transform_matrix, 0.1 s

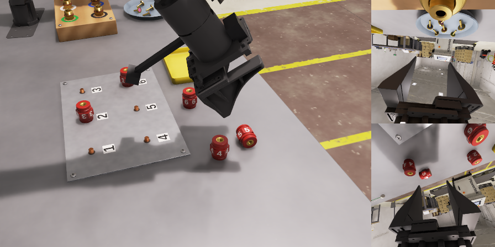R 502 -269 84, 56 8 -82, 2 99 11, 60. L 358 296 106, 89 -6 -46, 10 99 7, 75. Camera 395 -759 435, 8 78 -63, 99 -12 -2
right matrix: -0.827 0.022 0.562 0.502 0.082 0.993 0.082 -0.269 -0.557 0.114 -0.823 0.084; gripper: 0.060
left matrix: -0.452 0.103 0.886 0.358 0.106 0.992 -0.062 0.296 -0.886 0.066 -0.459 0.106; gripper: 0.075

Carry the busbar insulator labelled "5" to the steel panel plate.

right matrix: -0.819 -0.078 0.569 0.529 -0.044 0.996 0.072 -0.281 -0.573 0.034 -0.819 0.075
left matrix: -0.452 0.105 0.886 0.358 0.107 0.992 -0.063 0.296 -0.886 0.067 -0.459 0.106
